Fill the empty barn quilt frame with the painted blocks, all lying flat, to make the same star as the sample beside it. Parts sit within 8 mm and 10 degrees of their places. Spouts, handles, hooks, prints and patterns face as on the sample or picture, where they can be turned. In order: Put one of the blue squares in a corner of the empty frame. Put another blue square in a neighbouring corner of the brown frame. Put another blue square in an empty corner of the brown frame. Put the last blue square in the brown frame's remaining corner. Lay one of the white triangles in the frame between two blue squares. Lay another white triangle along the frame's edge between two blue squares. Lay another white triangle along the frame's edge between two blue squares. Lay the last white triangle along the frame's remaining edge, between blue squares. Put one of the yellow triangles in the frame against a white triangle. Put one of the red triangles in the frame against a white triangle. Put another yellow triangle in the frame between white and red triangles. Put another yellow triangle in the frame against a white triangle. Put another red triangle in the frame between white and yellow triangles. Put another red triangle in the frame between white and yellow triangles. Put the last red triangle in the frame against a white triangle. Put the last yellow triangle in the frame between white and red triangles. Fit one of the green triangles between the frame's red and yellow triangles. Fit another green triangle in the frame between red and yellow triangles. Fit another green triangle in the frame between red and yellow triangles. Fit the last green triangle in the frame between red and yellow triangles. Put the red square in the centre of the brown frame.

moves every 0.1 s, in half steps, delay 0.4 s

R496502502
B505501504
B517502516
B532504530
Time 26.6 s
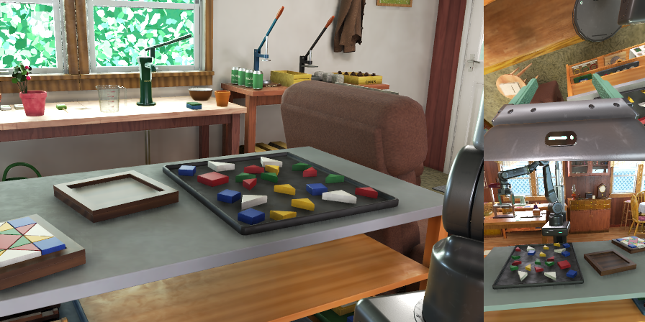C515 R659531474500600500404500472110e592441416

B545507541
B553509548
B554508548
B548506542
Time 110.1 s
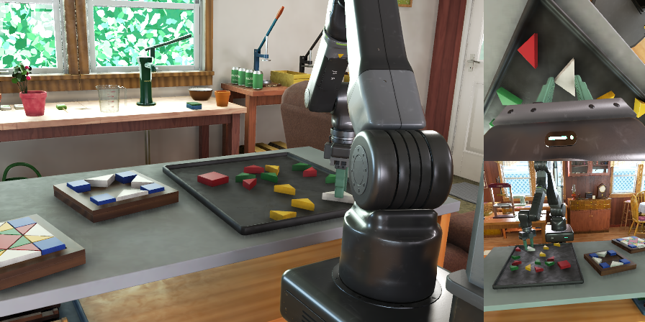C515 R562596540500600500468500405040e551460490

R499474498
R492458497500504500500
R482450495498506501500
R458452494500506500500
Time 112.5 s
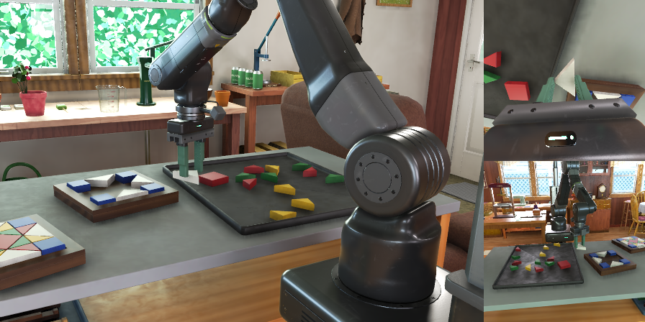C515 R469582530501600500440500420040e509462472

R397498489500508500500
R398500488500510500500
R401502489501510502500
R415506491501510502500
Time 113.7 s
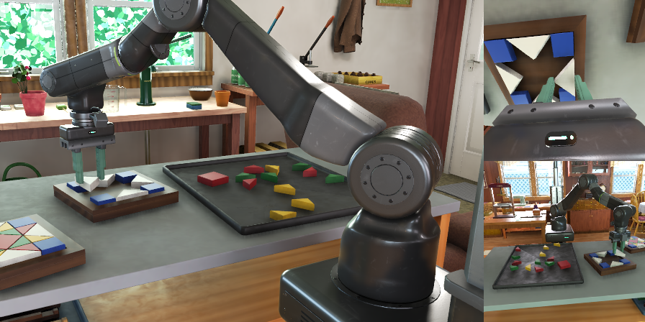C515 R414586524501600500425500434040e479488470

hold
R504498500
R507498501
hold
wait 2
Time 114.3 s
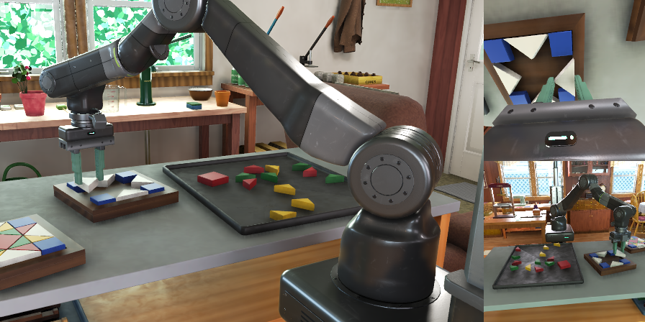C515 R414586524500600500424500435040e479488470

R502504499
R502512499500498500500
R504518498
R504522498
R502518499
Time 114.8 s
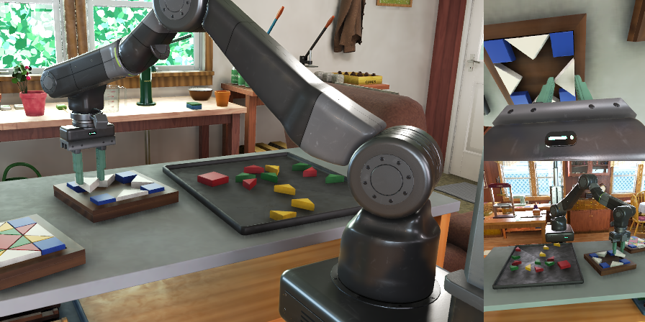C515 R414586524500600500424500435040e479488470

R499510498
R499504498
R501502497
hold
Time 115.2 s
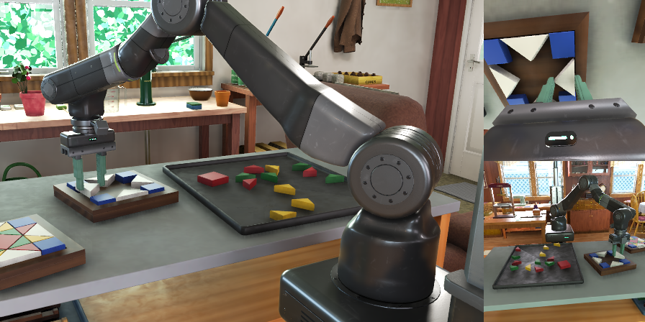C515 R415591524500600500425500434040e478490470

hold
hold
hold
hold
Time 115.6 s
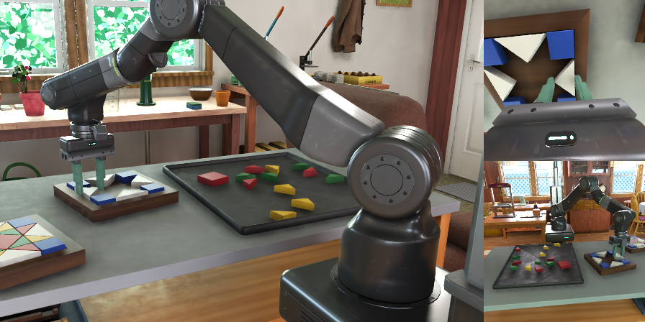C515 R414593524500600500425500434040e477491470

R502498499500500500510
R502498499500500500505
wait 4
R504492498
R504482500
R514472502
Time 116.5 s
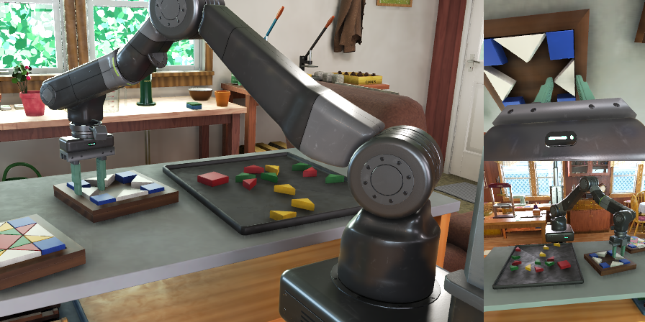C515 R414593524500600500425500434045e477491470

R534468507500498500500
R558474512500494500496
R577482516500492500500
R591490519500492500500
R599494522500492500500
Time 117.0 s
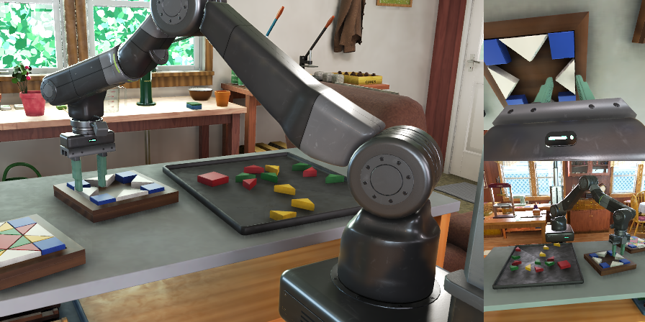C515 R415590524500600500425500434045e478489470

R605498524500492500500
R606498523500490500500
R608498522500490500500
R606498523500492500500
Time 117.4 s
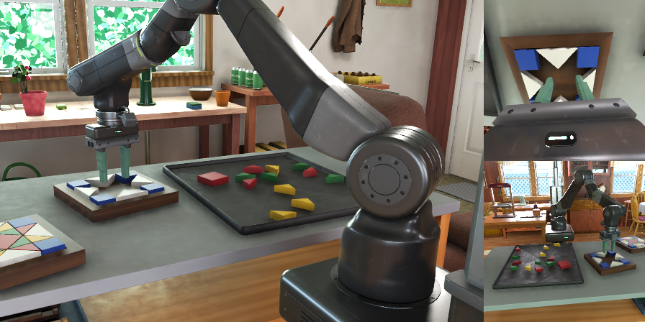C515 R430586528500600500428500430045e487479472

R606498523500492500500
R606498523501492497500
R606498523501492497500
R604498522500492500500
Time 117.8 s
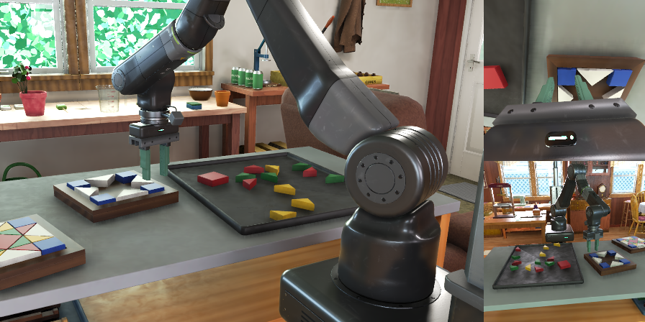C515 R453586533499600500434499425041e499471475

R606498521500492500500
R605498524500490500500
R605500524499490498500
R605498524501492497500
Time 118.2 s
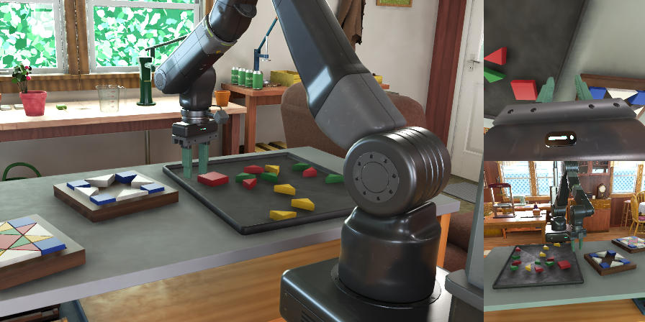C515 R476585538500600500438500421041e510465478

R606498521502492499500
R606500521500492500500
R594506520500492500500
R577512516500492500500
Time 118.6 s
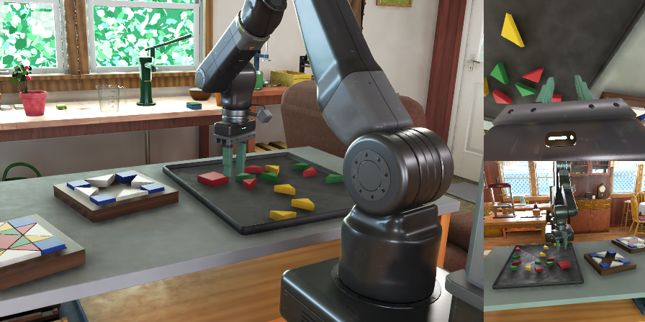C515 R500586544500600499444499417041e521462482

R555516511501492497500
R533518505501492497500
R516514502
R504506500500498500500
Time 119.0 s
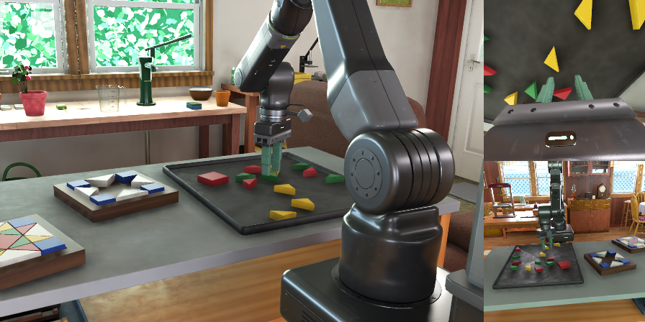C515 R522586549499600500450499414041e532461485

hold
R499500498
hold
hold
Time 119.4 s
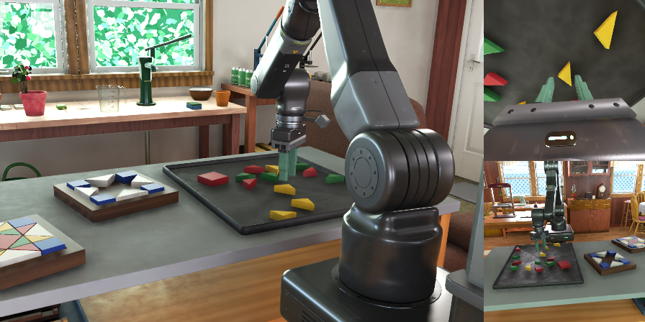C515 R530590551500600500454500411041e535462489

hold
hold
hold
R498498496
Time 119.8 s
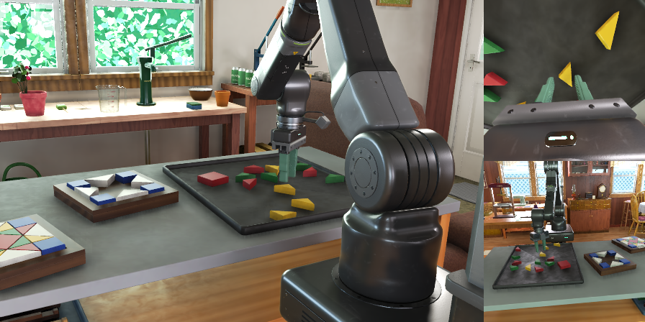C515 R530590551500600500455500411041e535463489

hold
R498498496
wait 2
R501512497
R501524497
R499524498
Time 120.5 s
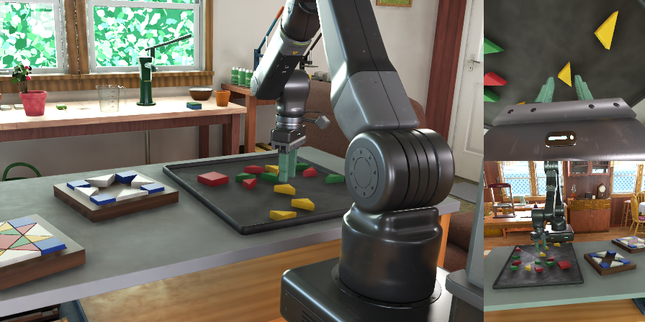C515 R530590551500600500455500411041e535462489

R499518498
R501510497
hold
hold
R499498498500500500483
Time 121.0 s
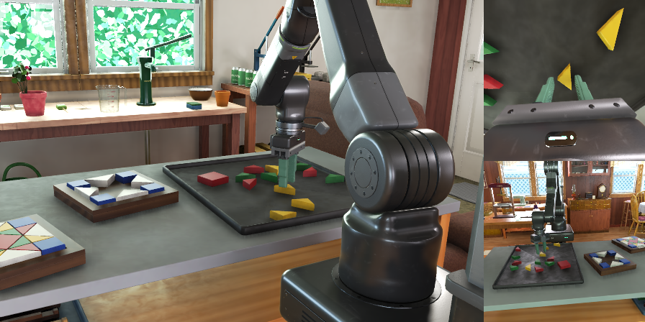C515 R530594551500600500455500411041e534464492

hold
hold
hold
hold
hold
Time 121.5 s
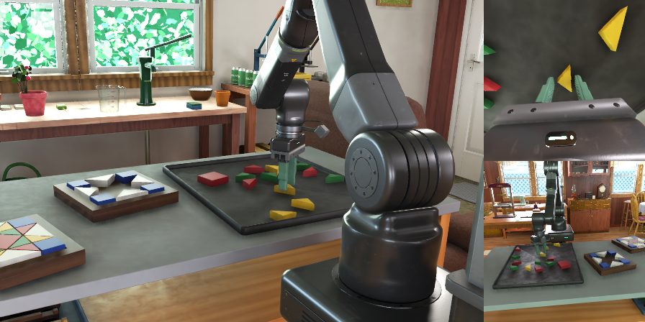C515 R530596551500600500455500411041e534465492

R502498499500500500495
hold
hold
hold
R499488498
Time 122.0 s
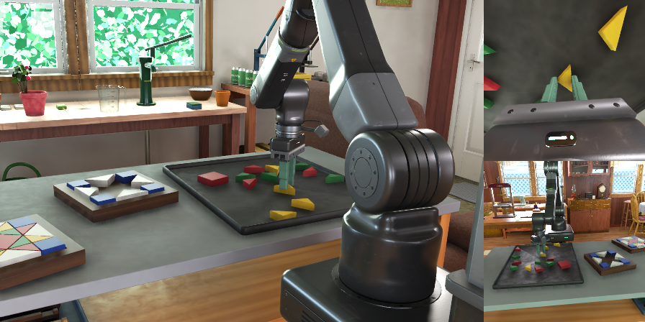C515 R530596551500600500455500411027e534465492

R498474496
R494458496502498499500
R485450496502496499500
R457452493500494500500
R432462489500492500500
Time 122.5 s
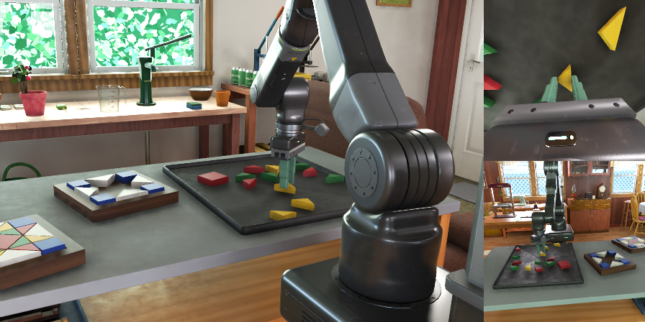C515 R530594551500600499455500411027e534465492

R412476484500492500500
R402488482498492501500
R401496483499490503500
R403500484501490502500
